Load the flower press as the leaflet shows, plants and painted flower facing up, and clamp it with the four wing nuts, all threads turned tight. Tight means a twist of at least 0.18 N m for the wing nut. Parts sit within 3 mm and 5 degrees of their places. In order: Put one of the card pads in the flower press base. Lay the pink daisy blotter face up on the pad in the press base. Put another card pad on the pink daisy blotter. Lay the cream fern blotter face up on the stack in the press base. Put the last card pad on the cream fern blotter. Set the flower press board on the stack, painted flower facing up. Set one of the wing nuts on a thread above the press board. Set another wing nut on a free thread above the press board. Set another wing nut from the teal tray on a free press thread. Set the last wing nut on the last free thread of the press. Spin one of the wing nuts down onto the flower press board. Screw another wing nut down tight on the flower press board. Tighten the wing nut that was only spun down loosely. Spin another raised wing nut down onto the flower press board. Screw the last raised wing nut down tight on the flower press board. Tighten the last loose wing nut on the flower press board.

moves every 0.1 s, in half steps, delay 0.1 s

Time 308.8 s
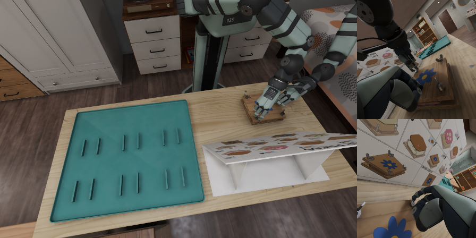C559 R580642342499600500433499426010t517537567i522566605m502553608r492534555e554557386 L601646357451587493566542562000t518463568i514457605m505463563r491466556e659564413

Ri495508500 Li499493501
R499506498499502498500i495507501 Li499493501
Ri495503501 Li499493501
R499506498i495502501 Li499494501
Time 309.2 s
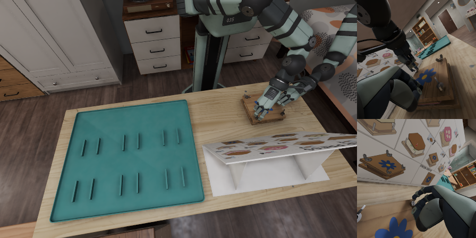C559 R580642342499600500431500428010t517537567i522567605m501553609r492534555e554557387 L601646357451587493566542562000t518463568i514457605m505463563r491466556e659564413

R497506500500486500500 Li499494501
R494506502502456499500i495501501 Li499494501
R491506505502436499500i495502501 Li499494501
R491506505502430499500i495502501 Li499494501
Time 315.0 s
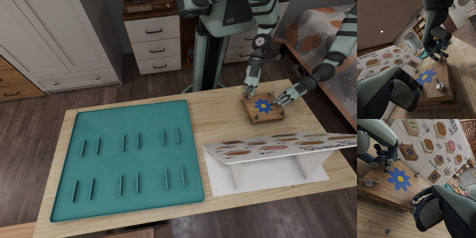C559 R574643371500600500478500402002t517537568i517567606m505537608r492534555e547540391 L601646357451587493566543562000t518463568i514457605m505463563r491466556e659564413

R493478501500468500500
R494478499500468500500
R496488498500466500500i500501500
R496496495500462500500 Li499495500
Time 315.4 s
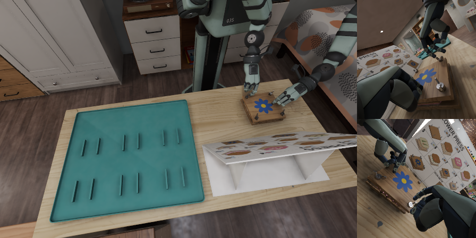C559 R572638371500600500506500400002t517537567i518567605m505537608r492534555e539534391 L601646357451587493566543562000t518463568i514457605m505463563r491466556e659564413

R497500492500446500500e429506462 Li499495500
R497502492500432500500e400512451 Li499495500
R495502491500426500500e397502466 Li499496500
R495500491500422500500e409494488
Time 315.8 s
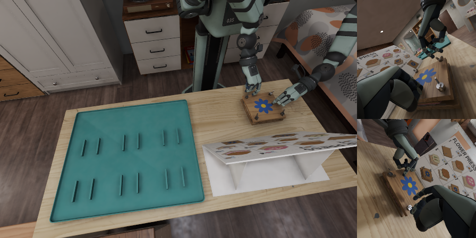C559 R572638370499600500545500411003t517537568i518568605m505537608r492534555e523535384 L601646357451587493566543562000t518463568i514457605m505463563r491466556e659564413

R498498491499418498500e416502490
R498498491499416498500 Li499494501
R497500490500418500500 Li499495500
R497502490500416500500
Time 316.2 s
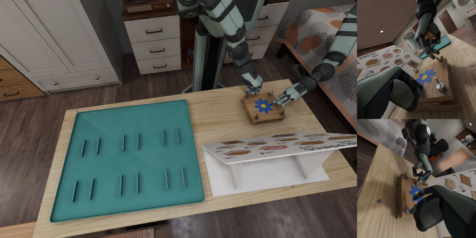C559 R572638369500600500588500452003t517537568i518568605m505537608r492534555e504536381 L601646357451587493566543562000t518463568i514457605m505463563r491466556e659564413

R498500491500416500500
R498500494500416500500
R498502494500416500500
R498502491500418500500
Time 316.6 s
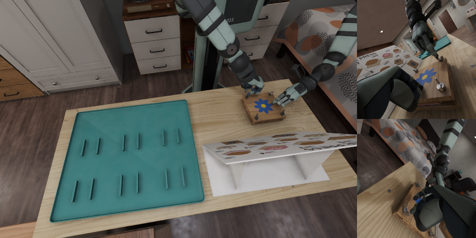C559 R572638367500600500599500514003t517537568i518568605m505537608r492534555e500541378 L601646357451587493566542562000t518463568i514458605m505463563r491466556e659564413

R498500491500418500500
R498500494500418500500
R498502494500418503500 Li499494501
R498500494498418501500 Li499494501
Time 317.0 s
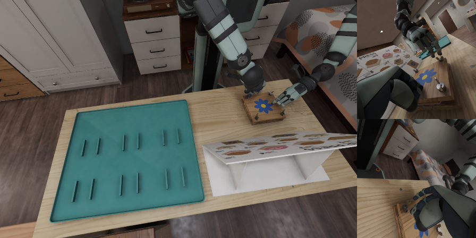C559 R572638365501600500571500570003t517537568i518568605m505537608r492534555e511544375 L601646357451587493566542562000t518463568i514457605m505463563r491466556e659564413

R499500496500420500500 Li499494501
R499500496501426502500 Li499495501
R498502494501440502500
R499500496500456500500
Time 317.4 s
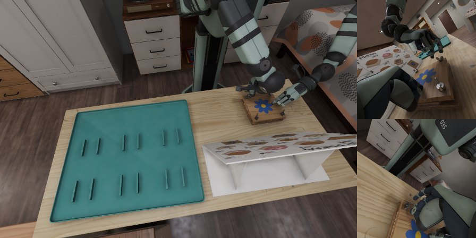C559 R572638363500600500518500598003t517537567i518568605m505537608r492534555e527547376 L601646357451587493566543562000t518463568i514457605m505463563r491466556e659564413

R497500500500476500500
R497500500
Li499495500
Li499495500
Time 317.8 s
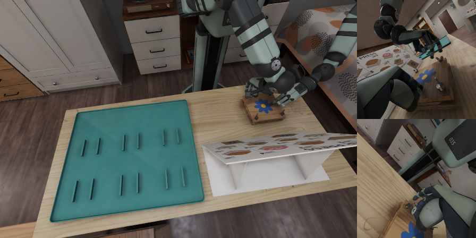C559 R572638363500600500497500600003t517537568i518568605m505537608r492534555e533549378 L601646357451587493566543562000t518463568i514457605m505463563r491466556e659564413

Li499495500
Li499495500
Li499495500
Li499495500
R497500500 Li499495500
R496502501 Li499495500
Li499495500
R497500500 Li499495500
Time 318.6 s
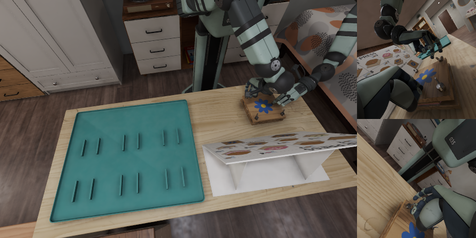C559 R572639363500600500498500600003t517537568i518568605m505537608r492534555e533549378 L601646357451587493566543562000t518463568i514457605m505463563r491466556e659564413

Li499495500
Li499496500
Rm499507501 Li499496500
Li499496500
Rm499507501
Rm498507501
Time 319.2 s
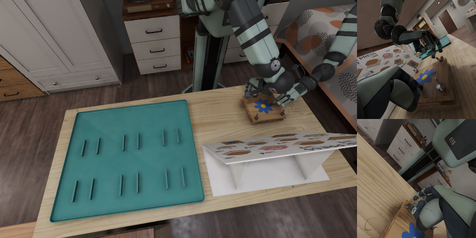C559 R572639363500600500498500600005t517537568i518568605m505542609r492534555e533549378 L601646357451587493566543562000t518463568i514457605m505463563r491466556e659564413

Rm499507500
Rm499506500
Rm500502499
Rm500499498
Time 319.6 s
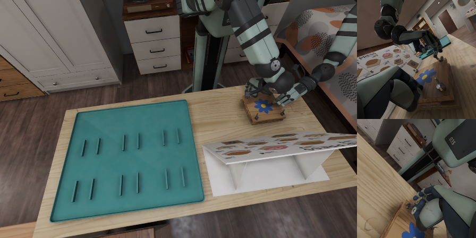C559 R572639363500600500498500600009t517537567i518568605m503549609r492534555e533549378 L601646357451587493566543562000t518463568i514457605m505463563r491466556e659564413

Rm500497497
Rm500497497
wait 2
R499508498500506500500 Li499496500
R498518497500512500500 Li499496500
R496522498 Li499496500
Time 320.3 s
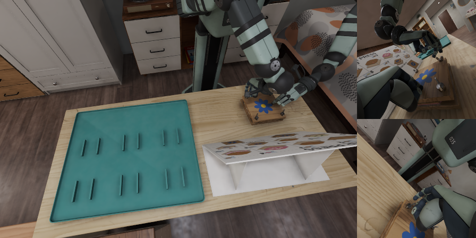C559 R572639363500600500500500600007t517537567i518568605m503546605r492534555e533549377 L601646357451587493566543562000t518463568i514457605m505463563r491466556e659564413

R496520498499508498500 Li499496500
R493512501499534498500
R488504504500564500500 Li499496500
R487498506500576500500e416486484 Li499496500
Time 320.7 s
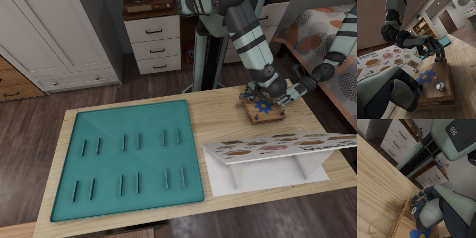C559 R571643363500600500515500599007t517537567i518568605m503546605r492534555e530550376 L601646357451587493566543562000t518463568i514457605m505463563r491466556e659564413

R488498504502578499500 Li499496500
R489500506502578499500 Li499496500
R492500509500578500500 Li499496500
R493498511500578500500 Li499496500
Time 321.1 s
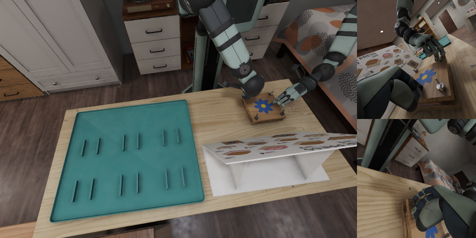C559 R569643364500600500567500574007t517537567i518568605m503546605r492534555e511547374 L601646357451587493566543562000t518463568i514457605m505463563r491466556e659564413

R495500509500572497500i499499500m500499500 Li499496500
R497500505500544497500 Li499496500
R498500501500514500500 Li499496500
Ri499499500m501498499
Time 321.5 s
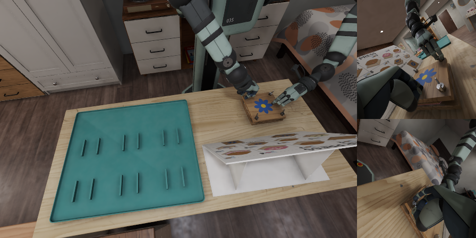C559 R568643366500600500594500533007t517537567i518568605m503546606r492534555e500545375 L601646357451587493566542562000t518463568i514457605m505463563r491466556e659564413

Ri499500500 Li499495500
R498500501500506500500 Li499496500
R498500504500534500500m500499499 Li499496500
R499500508500564500500i500501499m500500499 Li499496500
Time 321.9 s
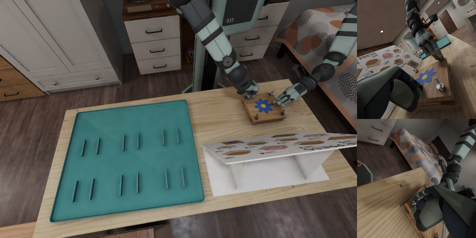C559 R568643366500600500595500532006t517537567i517567605m504545605r492534555e500544375 L601646357451587493566543562000t518463568i514457605m505463563r491466556e659564413

R499500511500578500500i501501499m499501499
R500498510500574500500
R502498506499546498500i501501500m498501501 Li499495500
Ri500501501 Li499495500
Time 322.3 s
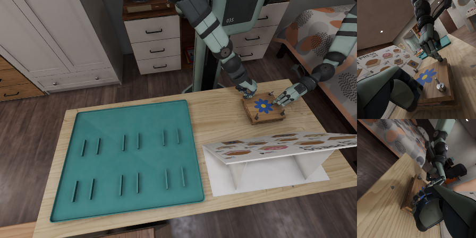C559 R568643368499600500598501478007t517537567i518568605m503546604r492534555e498542377 L601646357451587493566542562000t518463568i514457605m505463563r491466556e659564413

Ri499499501m500500502 Li499496500
Ri498498501 Li499496500
R498500501502506499500i498498501m501499500 Li499496500
R501500504502530499500i497499501m502499499 Li499496500
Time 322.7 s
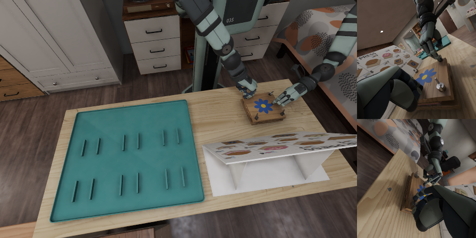C559 R568643368500600499596500472007t517537567i518567606m502546606r492534555e498541378 L601646357451587493566543562000t518463568i514457605m505463563r491466556e659564413

R503502508501554502500m502498498 Li499496500
R506502511501566502500i498500499m502498497e573478511
R506500508500564500500i500503499
R504498505499538498500i502506498m500499499
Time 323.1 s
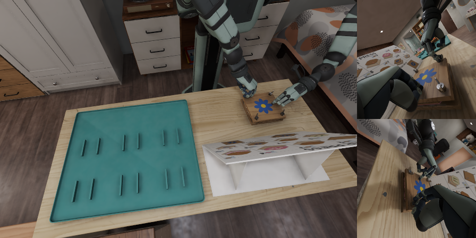C559 R569643370499600500580501440006t517537567i516567606m504545605r492534555e508538379 L601646357451587493566543562000t518463568i514457605m505463563r491466556e659564413

Ri503506498m499499500
R501498502502502499500m498499501 Li499496500
Ri500503499m498499501
Ri498499501m498498501
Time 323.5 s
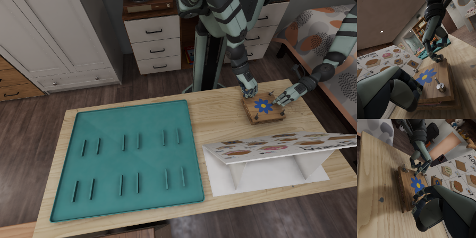C559 R569643370500600499569500428008t517537567i519570604m504546605r492534555e515536381 L601646357451587493566543562000t518463568i514457605m505463563r491466556e659564413

Ri497496501
Ri498494502m501499501 Li499495500
R500502500500516500500i499493501m502500500e520504500
R502502503500546500500i499492501m502501499e555512502
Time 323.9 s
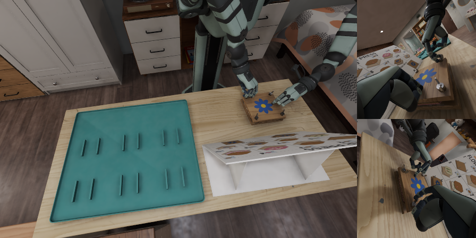C559 R570643370500600500569500428007t517537567i517570605m502545606r492534555e515536381 L601646357451587493566543562000t518463568i514457605m505463563r491466556e659564413

R508502507503566500500i499492500m502503499e584518510 Li499495500
R511502507502576499500i497495499m502503499e604516525 Li499495500
R512502506500572497500i495497498m502500498e594516528 Li499495500
R510502503500544497500i495502498m503493496e551514516 Li499495500
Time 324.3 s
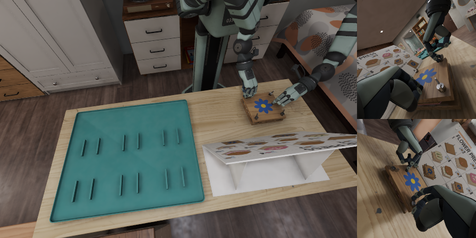C559 R571643371499600500533500405008t517537567i523565606m502551607r492534555e531538384 L601646357451587493566542562000t518463568i514457605m505463563r491466556e659564413

Ri495506498 Li499496500
Ri495507498 Li499498500
Ri496507498
R501500494502494499500i496508498 Li499497500
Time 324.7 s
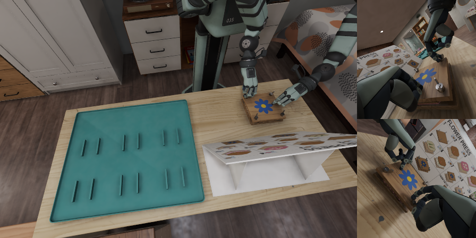C559 R572643371499600499516499401010t517537567i525565605m502555606r492534555e538539386 L601646356451587492566543562000t518463568i514456606m505463563r491466556e659564413

R496500495502462499500i496509499 Li499497500
R492500493502434496500i496511500 Li500498500
R491500492502428496500i496508501m502492497e387494467 Li500498500
R492500493500428497500i495505501e403486487 Li500498500
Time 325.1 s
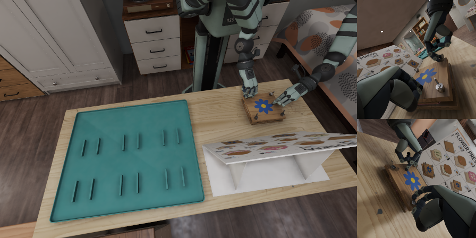C559 R570643371499600500542500409009t517537567i523567604m504552606r492534555e526539381 L601646356451587492566543562000t518463568i514456606m505463563r491466556e659564413

R493498495499428498500i494501501m501496497e418490496 L498516507i499497500
R492496493500428497500i494497501m501497497e421502493 Li499497500
R493490491500438497500i494493501m501498498
R494484492500454500500i499496500
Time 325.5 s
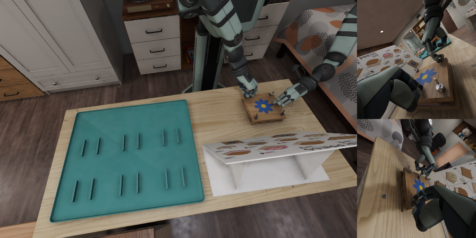C559 R569643370500600500583500444008t517537567i517570606m505546602r492534555e508537380 L601646356451587493566543562000t518463568i514456606m505463563r491466556e659564413

R495480497500466500500i501496499
R496478495500470500500i503499499
R496484498500478500500i502500499 L497504505
Ri501501500 L497486505i500498500
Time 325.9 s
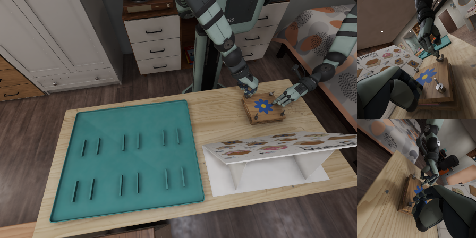C559 R568639368500600500596500472005t517537567i517566605m506544601r492534555e500537380 L601646356451587493566543562000t518463568i514457605m505463563r491466556e659564413

Ri500501500 L497468505i500499500
L500456503i500499500
Ri499501500 L500468503i500501500
Li500499500
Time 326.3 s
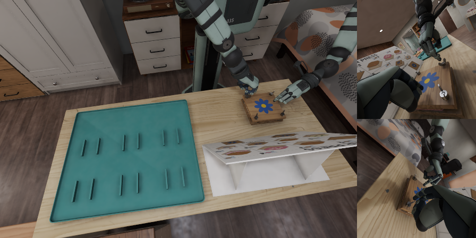C559 R568639368500600500597500476006t517537567i518567605m506544601r492534555e499536381 L601642357452587494566541562000t518463568i514459605m505463563r491466556e659559415

L498498501i500499500
Li500499500
hold
Li500499501
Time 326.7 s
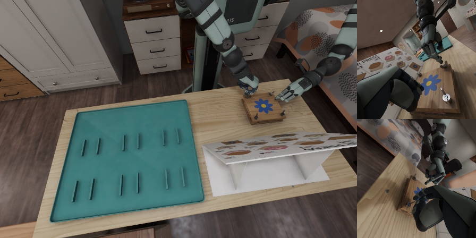C559 R568639368500600500597500476006t517537567i518568605m506544601r492534555e499536381 L601639357452587494566541562000t518463568i515461604m505463563r491466556e659557415

hold
R500500503 L497496502
hold
R500498503
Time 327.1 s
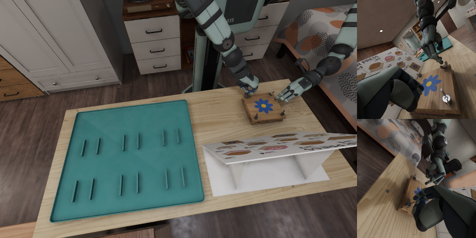C559 R568639368500600500597500476006t517537567i518568605m506544601r492534555e499536381 L600638357452587494566541562000t518463568i515460604m505463563r491466556e659557416

R500498503
hold
Li502494502m500504502
Lm500500506
Li502494502m499497508
Li502494501m499496508
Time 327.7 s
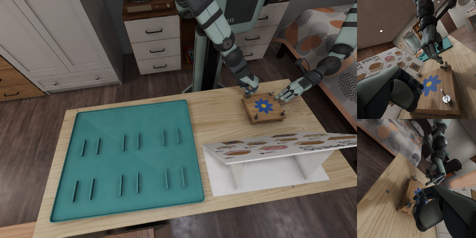C559 R568638368500600500597500476006t517537567i518568605m506544601r492534555e499536381 L600638357452587494566541562000t518463568i516456606m505466565r491466556e659557416

L500500503m499496508
Li501495501m500495508
Li501493501m500494508
Lm500494508
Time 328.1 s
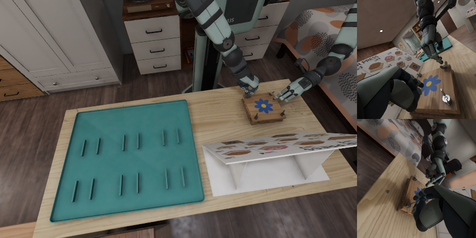C559 R568638368500600500597500476006t517537567i518568605m506544601r492534555e499536381 L600639357452587494566541562000t518463568i518453607m504460575r491466556e659557416

Lm500493507
Lm500492507
Lm500491507
Lm499493506
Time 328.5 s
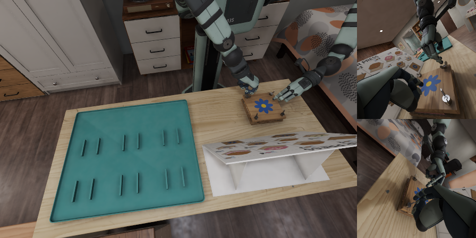C559 R568638368500600500597500476006t517537567i518568605m506544601r492534555e499536381 L600639357452587494566541562000t518463568i518450607m504452585r491466556e659557416

Lm499495505
Ri497488502m498491484 Lm500497504
Ri497472499m499492463 Lm500498504
Ri498476500m499495466 Lm500498504
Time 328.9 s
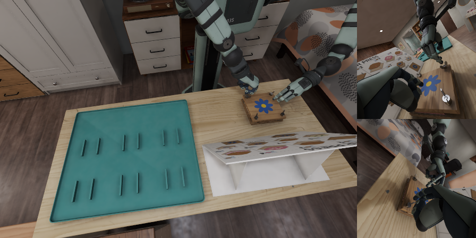C559 R568638368500600500597500476004t517537567i517566606m505542598r492534555e499536381 L600639357452587494566541562003t518463568i518450607m504444592r491466556e659557416

Ri499485498m501500481 Lm500498504
Rm501501494 Lm500497504
Ri500496499m501500497 Lm500497503
Ri500496499 Lm500497503
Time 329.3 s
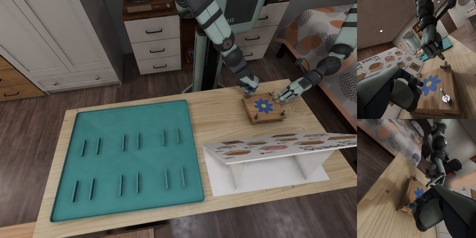C559 R568638368500600500597500476000t517537567i514543605m505536565r492534555e499536381 L600639357452587494566541562005t518463568i518450607m504442597r491466556e659557416

Lm500497503
Ri500499500 Lm500497503
R500498500 L500496500502498499500m500497503
R506490495501502494500 L500488497505490493500m500497503
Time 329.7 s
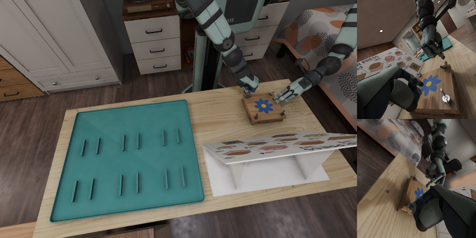C559 R568638368500600500597500476000t517537567i515539604m505536563r492534555e499536381 L600639357452587494566541562007t518463568i518449608m504438601r491466556e659557416

R516486488500504487500 L501486492507476487500m500497503e489464509
R525492480500506477500 L500492484513460477500m500497502e474448505
R533498471501508469500 L500496477519448470500e449436494
R537502463503510465500 L503500472521438465500e421432484
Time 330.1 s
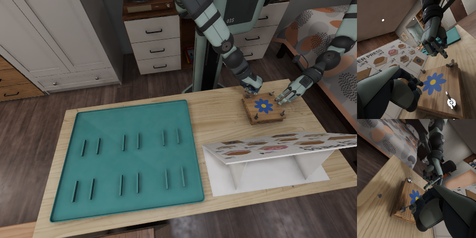C559 R573637366510600500596491473000t517537567i515540604m505536563r492534555e496539379 L601637355462592492557530576009t518463568i518449608m504434604r491466556e656549417

R539504462502510463500 L505502471523436464500e396436475
R540504466500510464500 L505500471521438465500e382450470
R533510471499510470500 L504500476515446470500
R522530483501506482500 L503504488508464481500
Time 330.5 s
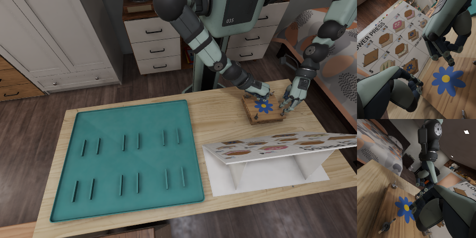C559 R582637357536593500588466466000t517537567i515540604m505536563r492534555e493553373 L603637348490599497520505598009t518463568i518449608m504433605r491466556e636536413

R511542494500502490500 L502504493505482491500
R506536501 L503504500
R501526502 L501502502
R500518503 L500500503
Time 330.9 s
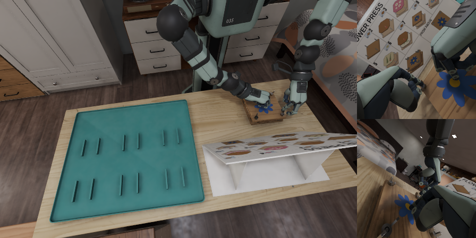C559 R586644354545590499583458463000t517537567i515540604m505536563r492534555e494564369 L604638346500600500503500600009t518463568i518449608m504433605r491466556e625535410

R498520504
R498528504
R500532503i500501500
R500532503i500502501
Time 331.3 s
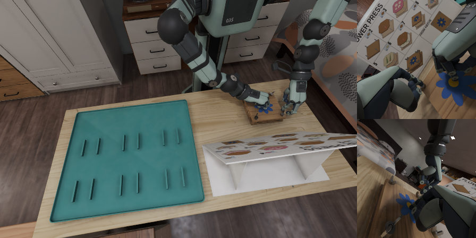C559 R586646354547588498582456463000t517537567i515540604m505536563r492534555e494566368 L604638346500600500503500600010t518463568i518449608m504433605r491466556e625535410

hold
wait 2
Ri499503501 Li500498500
L504500499
L508502497
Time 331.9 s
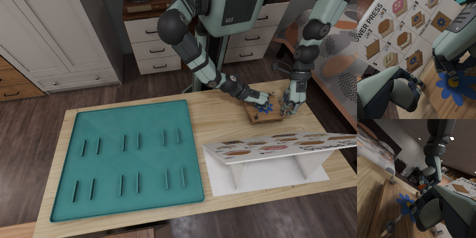C559 R586646354547588498582455464000t517537567i515540604m505536563r492534555e494566368 L604638346500600500503500600009t518463568i518449608m504433605r491466556e625535410

hold
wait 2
R500534503 Li500494501
Li500496501
hold
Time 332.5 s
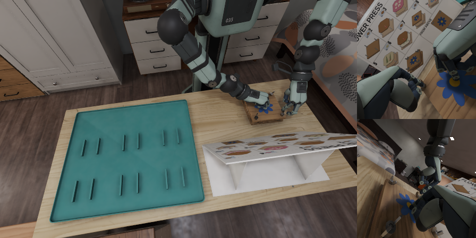C559 R586646354547588498582455464000t517537567i514540604m505536563r492534555e494566368 L604638346500600500503500600009t518463568i518449608m504433605r491466556e626535409

Li500501500
Li500502499
hold
Li500502499
Li500506498
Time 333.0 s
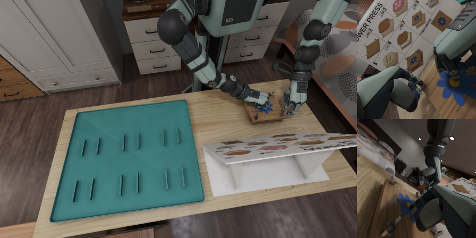C559 R586646354547588498582455464000t517537567i514540605m505536563r492534555e494566368 L604638346500600500503500600010t518463568i518449607m504433605r491466556e626535409

hold
hold
hold
hold
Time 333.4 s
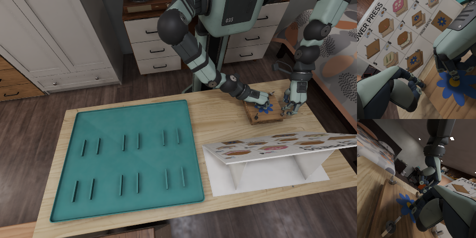C559 R586646354547588498582455464000t517537567i514540605m505536563r492534555e494566368 L604638346500600500503500600007t518463568i518454605m504433605r491466556e626535409

hold
hold
Ri499503501
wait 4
L503510498500496500500
L502520496500492500500
L502522496
L503518498500504500500
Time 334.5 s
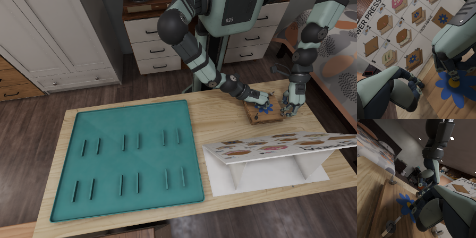C559 R586646354547588498582455464000t517537567i514540605m505536563r492534555e494566368 L604641345500600500500500600007t518463568i518454605m504433605r491466556e625537408

L509512498500534500500
L514506499500564500500
L514502499500576503500
Ri499503500 L515500496500578503500
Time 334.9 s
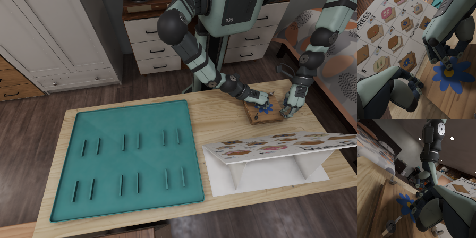C559 R586646354547588498582455464000t517537567i514540605m505536563r492534555e494567368 L605643345500600500531500595006t518463568i518455605m504433605r491466556e630539408

L512500493498580501500
L511500491498578501500i499500500m500499501
Ri499505501 L513500490500578500500m501498501
L511500489500574500500i497503499m504496502
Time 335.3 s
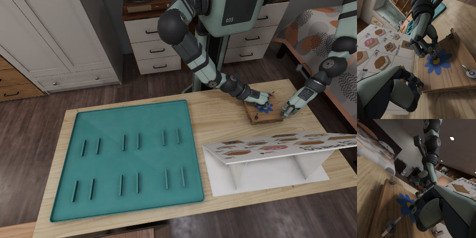C559 R586646354547588498582455464000t517537567i515540604m505536563r492534555e494567368 L608643344500600500579500561008t518463568i519452606m500434605r491466556e638546407

Ri499505501 L507502492500548500500i497508497m505496501
R498532504 Li496511496m505496500
Ri499506501 Li496513496m505496499
Ri499506501 Lm505495498
